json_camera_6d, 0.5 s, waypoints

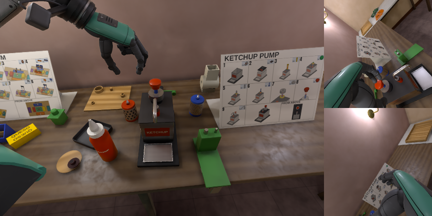R 384 -171 61, -57 -23 79, 82 -21 53, 96, tips 15 -12 123, 21 106 124, 4 106 125, -13 107 122, -28 104 102. L -93 -105 398, 5 60 80, -99 12 -3, 42, tips 15 -18 124, 24 -76 125, 6 -76 125, -10 -40 66, -21 -39 60. Base. Head 22 39. Camera 520, -4 -71 -70
{"right": {"position": [0.384, -0.171, 0.061], "rotation": [-0.046, -0.951, -0.307, 0.818, -0.212, 0.535], "gripper": 0.096, "thumb": [0.015, -0.012, 0.123], "index": [0.021, 0.106, 0.124], "middle": [0.004, 0.106, 0.125], "ring": [-0.013, 0.107, 0.122], "little": [-0.028, 0.104, 0.102]}, "left": {"position": [-0.093, -0.105, 0.398], "rotation": [0.112, 0.790, -0.603, -0.993, 0.118, -0.030], "gripper": 0.042, "thumb": [0.015, -0.018, 0.124], "index": [0.024, -0.076, 0.125], "middle": [0.006, -0.076, 0.125], "ring": [-0.010, -0.040, 0.066], "little": [-0.021, -0.039, 0.060]}, "base": [0.000, 0.000, 0.000], "head": [0.386, 0.682]}

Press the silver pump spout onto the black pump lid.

{"done": true}
